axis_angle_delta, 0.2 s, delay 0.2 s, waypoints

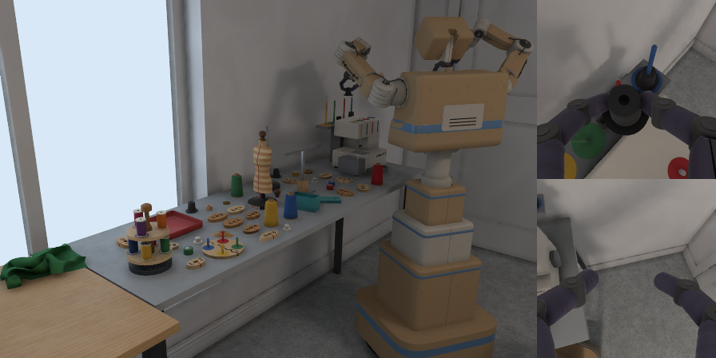R 490 -318 486, 68 19 -71, 26 -96 0, 47, tips 0 -32 146, 0 32 147. L 630 115 395, 68 -18 -71, -25 -97 0, 21, tips 0 17 145, 0 -20 146. Base. Camera -1725 1327 721, 91 -30 -30, -31 -95 0

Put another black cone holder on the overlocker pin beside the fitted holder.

right position: 0.0 0.1 0.0; rotation: 0.86 0.41 0.30 0.3; gripper: 4.8; thumb: 0.0 0.0 0.0; index: 0.0 0.1 0.0
left position: 2.6 0.2 -0.4; rotation: -0.89 -0.45 -0.09 0.1; gripper: 0.6; thumb: 0.0 -2.5 -1.2; index: 0.0 3.6 -1.9
base: 0.0 -0.1 0.0
